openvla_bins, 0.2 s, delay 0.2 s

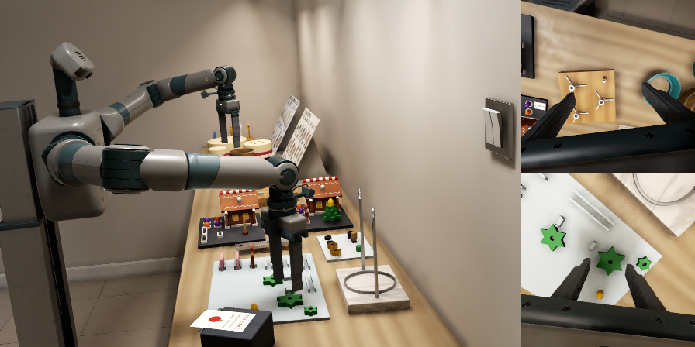R 64 251 1431, 8 97 24, 52 16 -84, 68. L -116 -122 2358, 8 97 23, -40 -18 90, 128. Base. Camera 643, -8 -97 -23

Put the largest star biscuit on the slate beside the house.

128 128 128 128 128 128 135 128 128 128 128 128 128 255 128 128 128
